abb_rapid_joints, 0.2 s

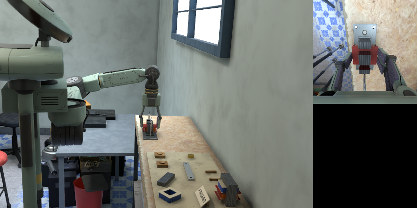R joints -89 102 75 101 -105 -102 85, 613 292 54, 0 0 -100, 98 -17 0, 65. Torso joints 560. Base. Camera 201 -1258 531, 27 94 -23, 96 -26 5
MoveAbsJ [-89.0,102.4,74.9,100.6,-105.3,-102.2,85.1], vmax, fine, tool0;
g_MoveTo 65.0;
Set_torso [560.0];
Set_base [0.0,0.0,0.0];

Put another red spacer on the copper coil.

g_MoveTo 82.1;
Set_base [-0.2,0.0,0.0];
